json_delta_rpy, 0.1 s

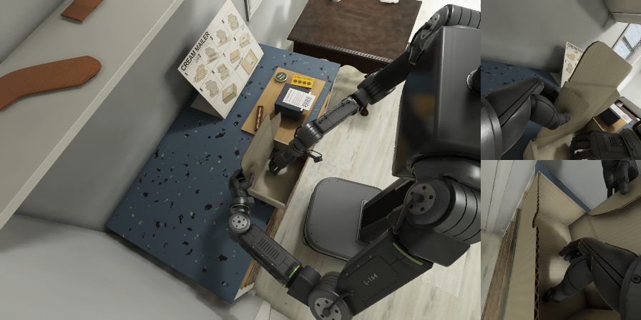R 388 24 814, 6 -4 -100, 70 71 1, 69, tips 11 -3 105, 18 80 105, 3 79 105, -10 81 102, -23 81 89. L 483 129 961, -30 -86 -41, -94 33 0, 11, tips 13 -28 104, 18 -52 105, 3 -52 104, -10 -50 103, -23 -50 92. Base. Camera 313 391 1759, 25 -34 -91, -94 -31 -14

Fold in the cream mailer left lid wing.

{"right": {"grip": 0.84}, "left": {"position": {"x": 2.2, "y": 19.2, "z": 1.8}, "rotation": {"roll": 0.3, "pitch": -0.4, "yaw": -0.3}, "grip": 0.32, "thumb": {"thumb_x": 0.0, "thumb_y": 2.4, "thumb_z": 0.1}, "index": {"index_x": -0.5, "index_y": -2.0, "index_z": 0.1}, "ring": {"ring_x": 0.0, "ring_y": -2.9, "ring_z": 0.1}, "little": {"little_x": 0.0, "little_y": -2.6, "little_z": 0.0}}}
